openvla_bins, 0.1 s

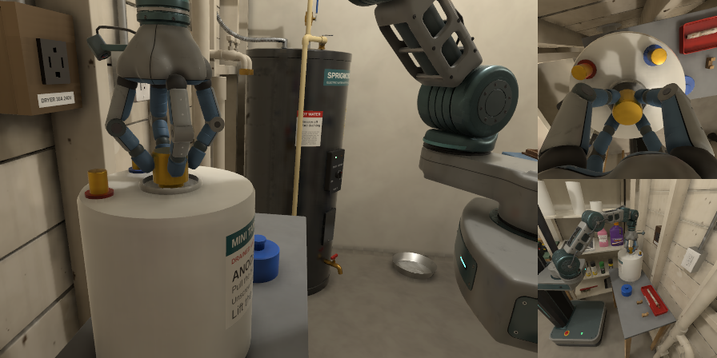R -128 -27 463, -3 96 29, 88 -11 46, 37, tips 0 -28 156, 28 0 157, 0 28 157, -27 0 157. Camera 399, 4 -96 -29

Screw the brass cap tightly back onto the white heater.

128 128 128 128 128 128 28 128 110 137 156 128 145 127 155 145 99 128 145
